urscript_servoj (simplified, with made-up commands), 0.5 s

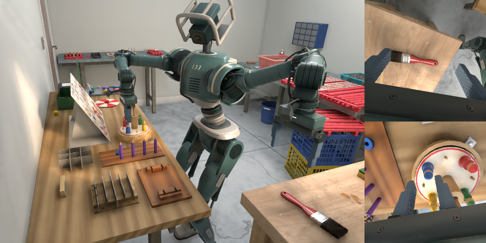R joints 94 34 -96 112 -88 86 -97, 401 -98 125, 1 0 -100, -8 -100 0, 33. L joints 40 125 -47 81 -64 92 147, 196 669 285, 0 0 -100, 0 -100 0, 110. Torso joints 412. Base. Camera 776 1058 642, -47 -79 -40, -87 50 3
right: servoj([1.6476, 0.5926, -1.6711, 1.9590, -1.5416, 1.4929, -1.6978])
right: rq_move(179)
left: servoj([0.6950, 2.1772, -0.8236, 1.4120, -1.1185, 1.6125, 2.5666])
left: rq_move(0)
set_torso([0.412])
set_base([0.000, 0.000, 0.0000])

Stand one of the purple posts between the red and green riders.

right: servoj([1.6615, 0.2414, -1.6495, 1.7695, -1.5024, 1.4997, -1.5380])
left: servoj([0.6945, 2.1776, -0.8221, 1.4109, -1.1181, 1.6139, 2.5661])
